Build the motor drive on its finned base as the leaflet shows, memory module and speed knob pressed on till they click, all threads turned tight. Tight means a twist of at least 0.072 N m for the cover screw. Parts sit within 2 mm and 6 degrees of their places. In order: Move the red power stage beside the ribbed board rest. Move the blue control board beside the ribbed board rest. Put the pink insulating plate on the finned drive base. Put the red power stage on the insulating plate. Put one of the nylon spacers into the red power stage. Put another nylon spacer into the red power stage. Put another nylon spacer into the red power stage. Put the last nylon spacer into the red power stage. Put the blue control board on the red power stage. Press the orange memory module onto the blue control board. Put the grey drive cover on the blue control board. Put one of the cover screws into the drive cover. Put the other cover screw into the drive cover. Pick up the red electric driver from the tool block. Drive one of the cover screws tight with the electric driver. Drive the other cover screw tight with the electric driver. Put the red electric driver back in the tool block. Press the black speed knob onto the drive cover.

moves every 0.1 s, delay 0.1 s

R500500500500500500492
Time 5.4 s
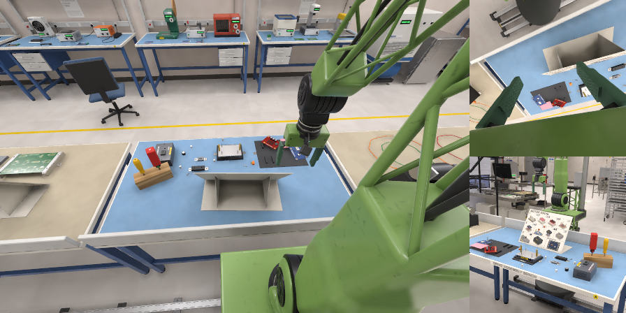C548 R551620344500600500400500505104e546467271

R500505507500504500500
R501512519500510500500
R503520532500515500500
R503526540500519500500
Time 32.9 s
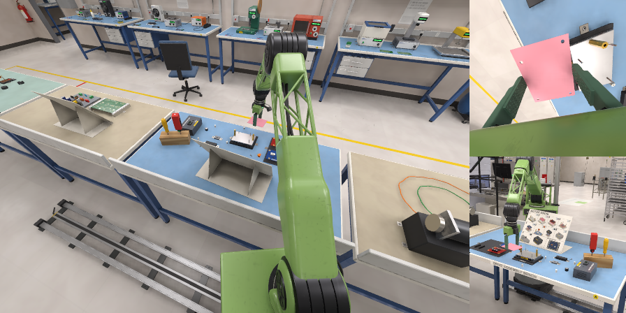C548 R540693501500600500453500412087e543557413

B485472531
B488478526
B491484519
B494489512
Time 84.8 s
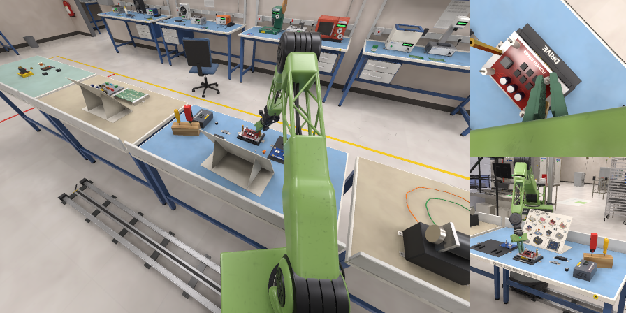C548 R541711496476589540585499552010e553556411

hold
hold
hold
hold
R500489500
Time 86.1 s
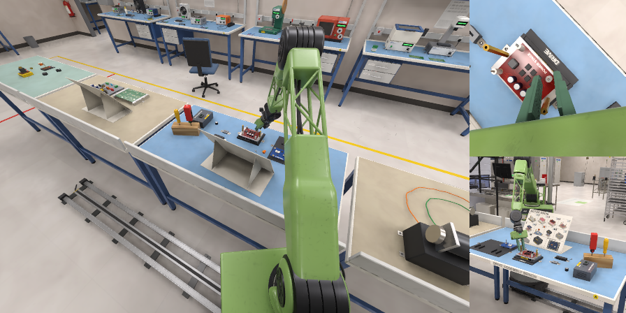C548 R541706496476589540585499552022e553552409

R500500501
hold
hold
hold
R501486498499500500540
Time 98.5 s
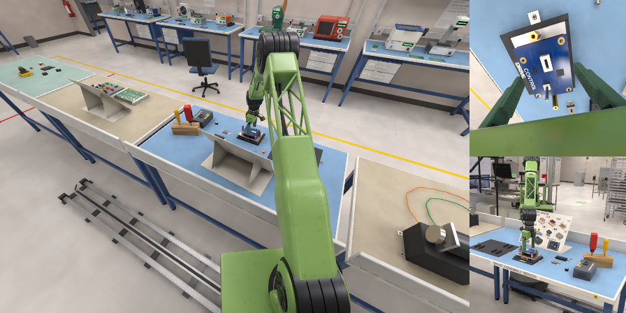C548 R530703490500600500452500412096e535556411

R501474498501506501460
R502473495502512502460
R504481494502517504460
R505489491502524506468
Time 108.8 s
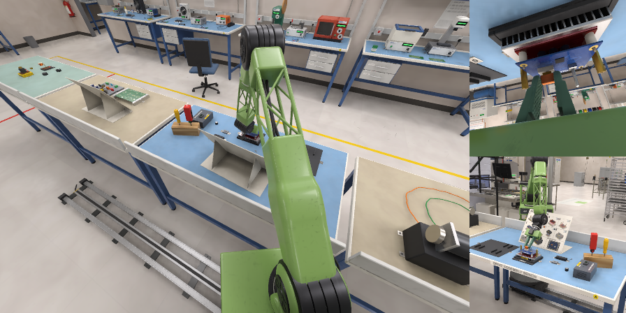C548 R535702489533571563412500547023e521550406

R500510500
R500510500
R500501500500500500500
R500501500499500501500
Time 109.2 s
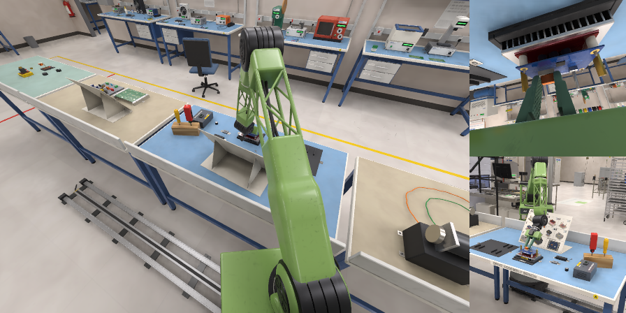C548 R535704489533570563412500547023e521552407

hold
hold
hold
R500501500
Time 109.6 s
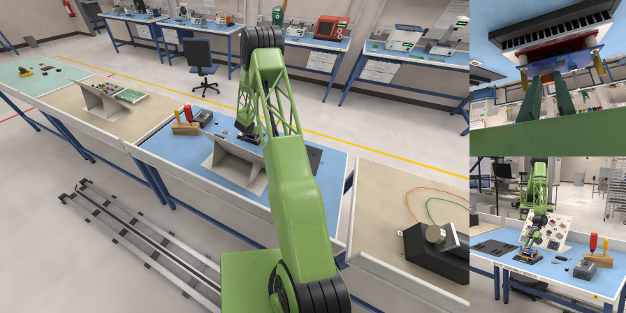C548 R535703489533571563412499547023e521551407

R500501500499500500510
R500501500499500500508
hold
hold
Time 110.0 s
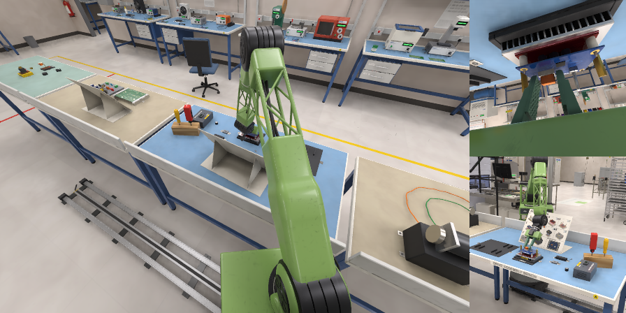C548 R535704489533571562412500547031e521551407

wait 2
R500491500
R500484500
R500488499
hold
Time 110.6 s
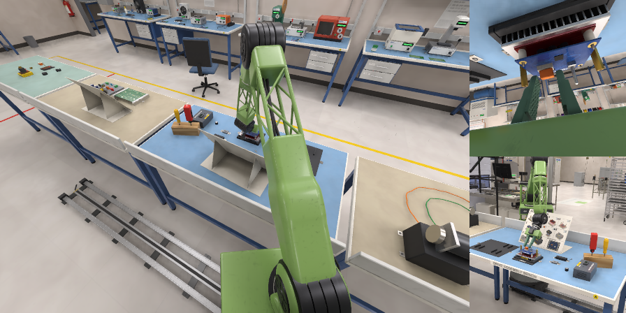C548 R535700489533571562412500547031e521549405

hold
R500499500
hold
hold
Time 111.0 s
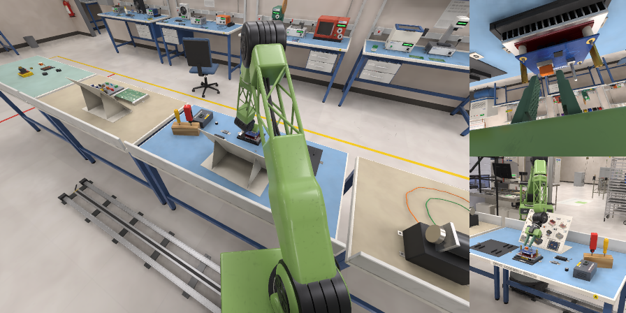C548 R535699489533571562412500547031e521548405

R500499500
hold
hold
hold
R499487502500501501517
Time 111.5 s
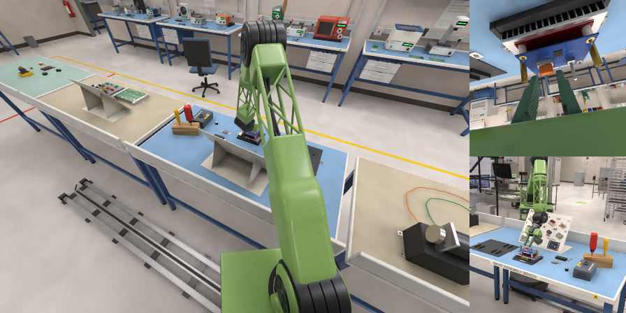C548 R535699489533571562412500547031e521548404

R497474505500503503500
R494472509499507508500
R491480514498510511500
R490489517498511512500
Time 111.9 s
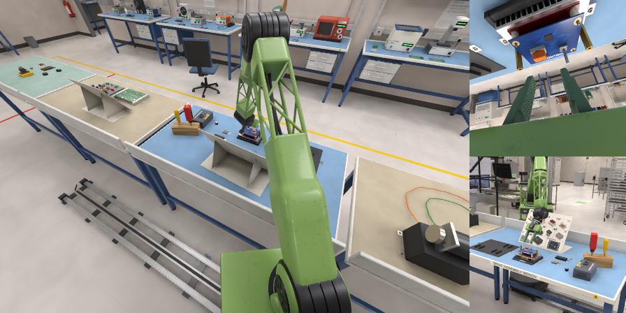C548 R533690491532574560415495552048e522541401

R489495516498512512500
R489499516498512512500
R488500516498512511500
R489500516498512510500
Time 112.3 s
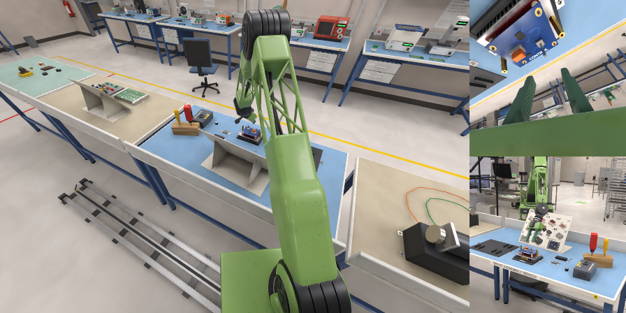C548 R528687498528581552428482567048e522541400

R490501515498512510500
R490501515498512510500
R490501515498512510500
R489502516498513510500
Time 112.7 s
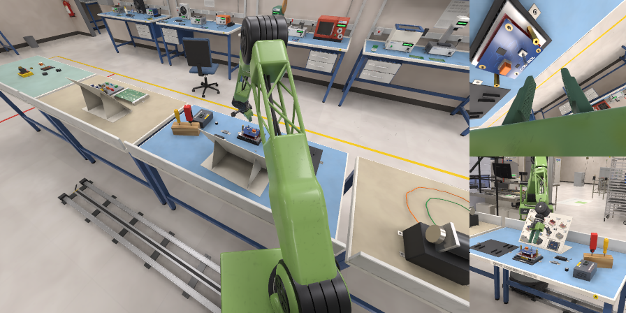C548 R524687505524586544445475579048e521545403

R489501517497514510500
R488501517497514510500
R486501519496517511500
R483502524494522512500
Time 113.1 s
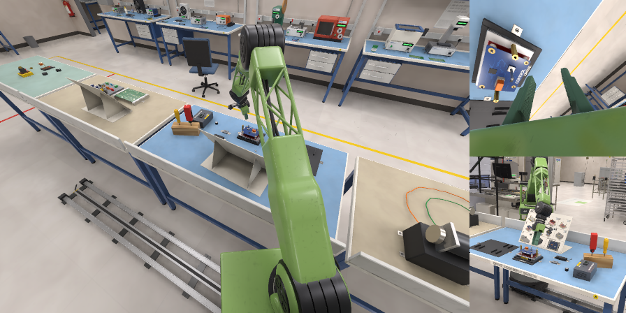C548 R519688512519591536467471590048e521551406

R480502529493525514500
R478502531492528514500
R478501530492529512500
R479502527492526510500
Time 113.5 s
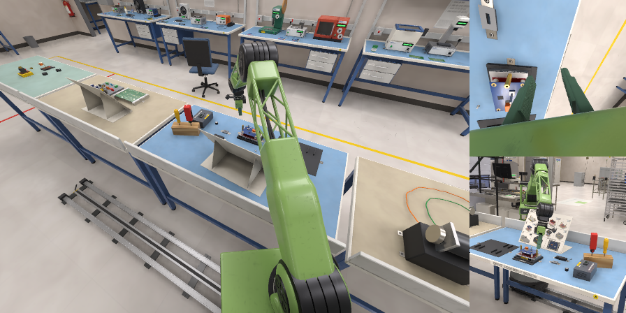C548 R510688525511597520509479597048e520566415

R482502524493523508500
R486501521493520506500
R488501518494516505500
R490501515495514504500
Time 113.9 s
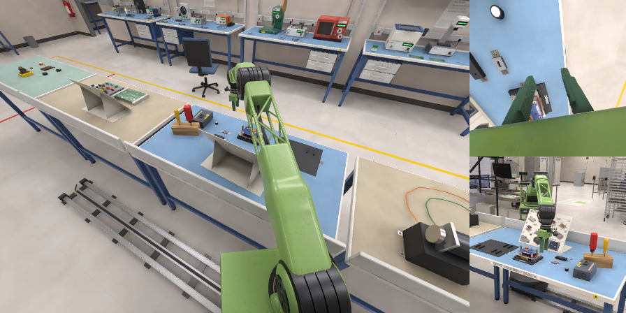C548 R502688535503600505545494589048e518590423

R495501509497509502500
hold
hold
hold
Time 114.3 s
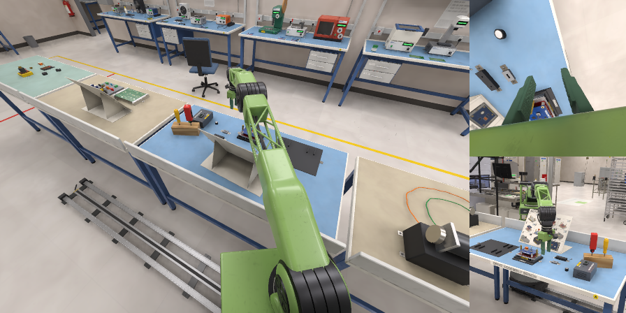C548 R499689539499600500557501582048e518605427

hold
R500500500
B502502504
B506509517
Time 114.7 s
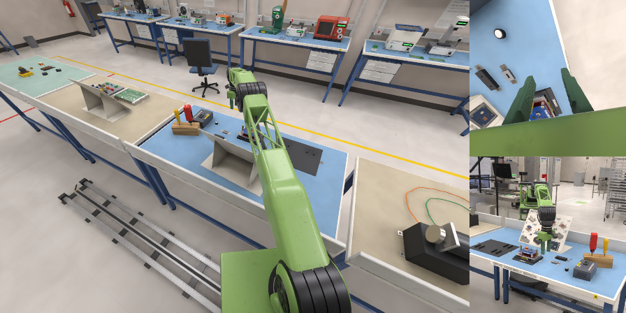C548 R499689540499600500557500582048e518604427

B512519535
R496500500 B517525547
B518525549
B516520540
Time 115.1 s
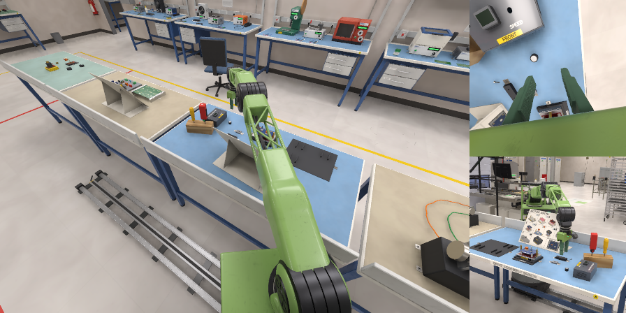C548 R499689540499600500557500582048e518605427

B510511523
hold
hold
hold
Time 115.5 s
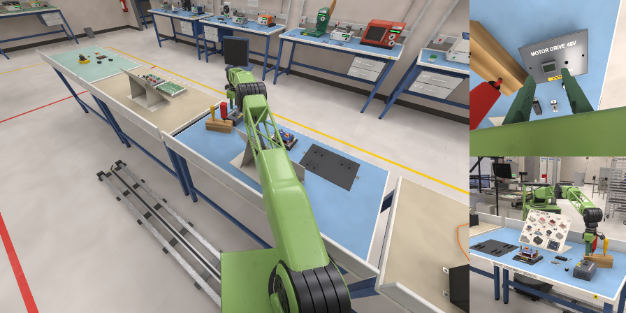C548 R499689539500600500557500582048e518605427

hold
hold
hold
hold
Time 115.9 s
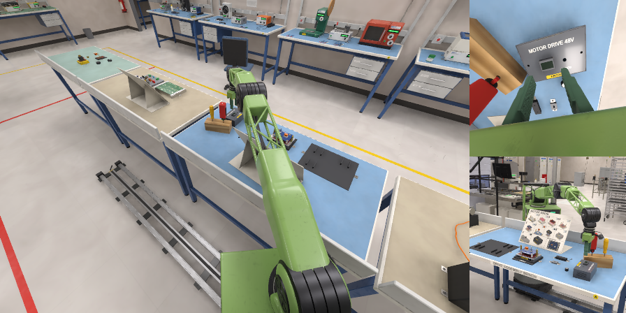C548 R499689540499600500557500582048e518605427

hold
R499510500
R499519500
R498522500
R499516500
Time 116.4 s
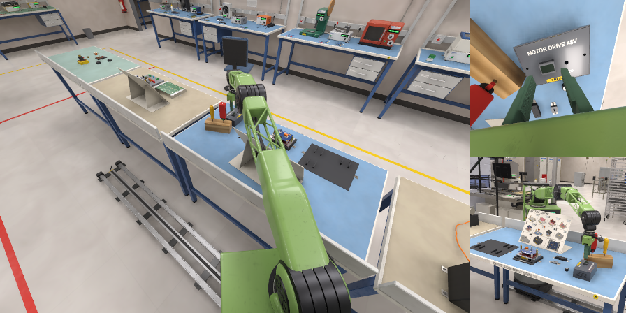C548 R499694539499600500557500582048e518607428

R499508500
hold
hold
hold
hold
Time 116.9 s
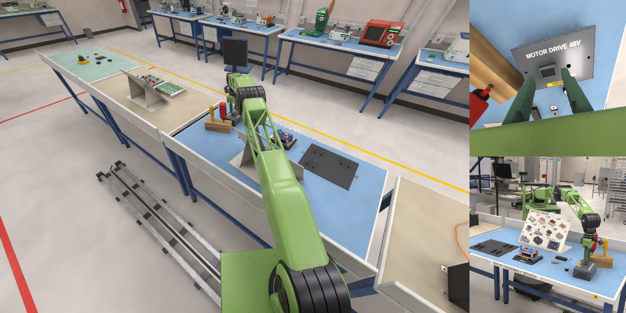C548 R499698540499600500557500582048e517609428

R500501500
hold
hold
R500500499
hold
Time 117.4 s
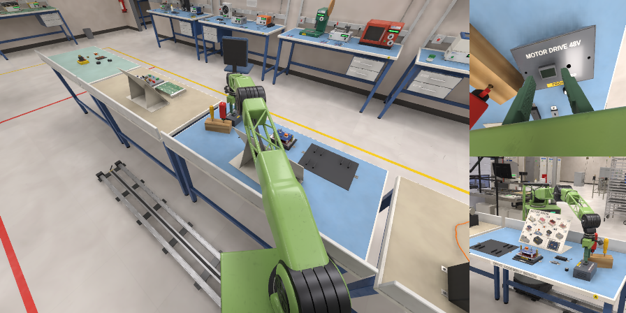C548 R499698540499600500557500582048e517610428

R500500500
R500506500500500499500
R500517500
R500522500
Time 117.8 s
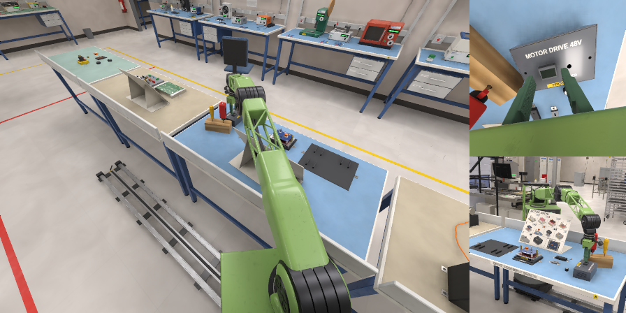C548 R498700539500600500557500582048e517610428

R500518500
R500509500
R500503500
hold
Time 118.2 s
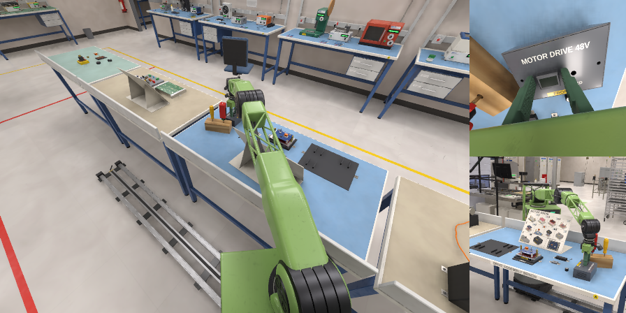C548 R498706539500600500557500582048e517614429

hold
hold
R500500500500500500460
R500500500500500500460
R500500500500500500460
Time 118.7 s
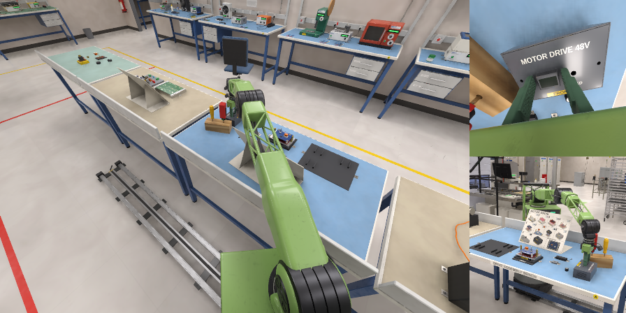C548 R499706539500600500557500582045e517614429

R500500500500500500461
hold
hold
hold
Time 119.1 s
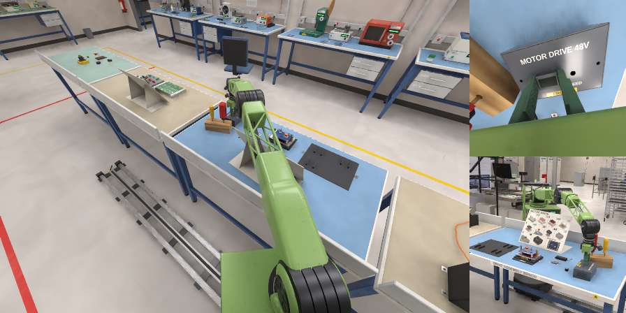C548 R499706539500600500557500582035e517614429

hold
R500486500
R500471500
R500457500
R501453499500499500500
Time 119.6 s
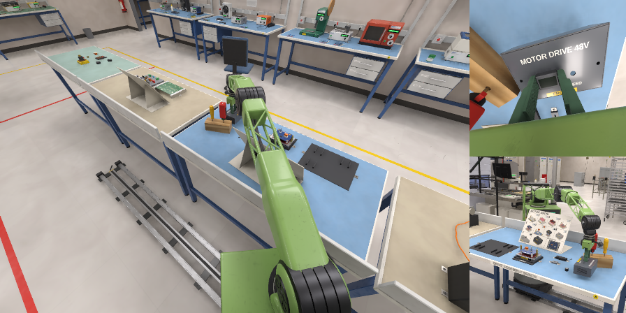C548 R499698539500600500557500582035e517610428

R505452497500497500500
R510456493500495500500
R516468489499493500500
R521479486499490500500
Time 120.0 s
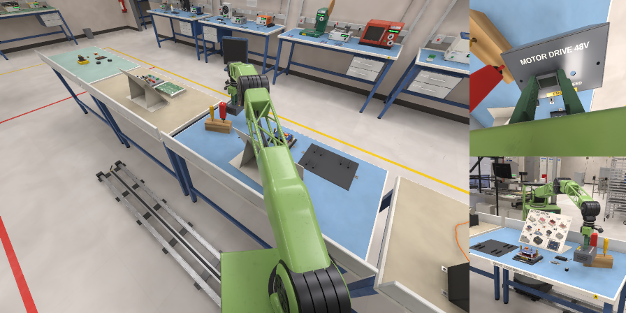C548 R502678537500600500552500585035e519596425

R527489482500487500500
R533495478500485500500
R537497475500483500500
R537499475500482500500
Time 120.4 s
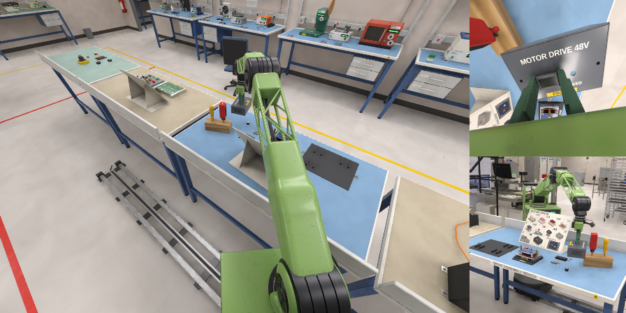C548 R515674529500600500533500594035e526577420

R538498474500482500500
R538499474500482500500
R538499475500482500500
R537499475499482499500
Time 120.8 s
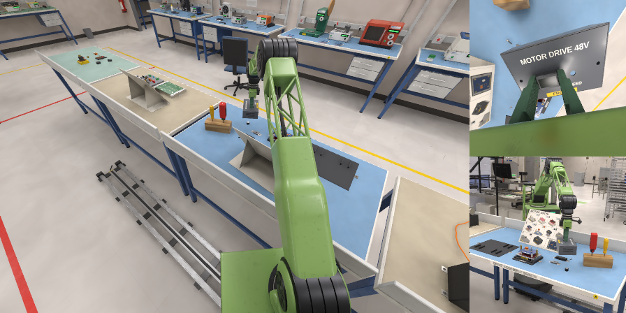C548 R532674517500600501505499600035e536561414

R538499474499482499500
R538499474500482500500
R538499475500482500500
R538499475499482500500
